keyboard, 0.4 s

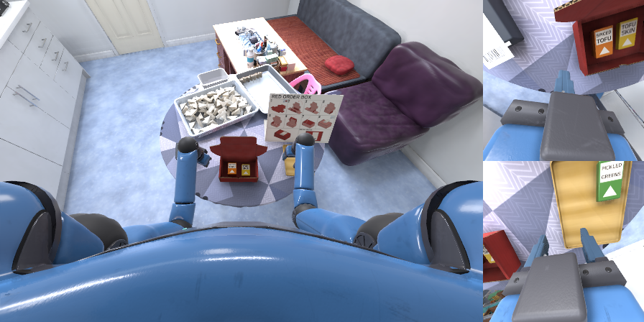R 277 797 445, 1 98 18, 100 -1 0, 64. L -185 750 380, 11 98 14, 90 -4 -43, 0. Base. Head 0 62. Camera 897, 0 88 47, 100 0 0

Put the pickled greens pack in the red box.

R> d73 f16 w51
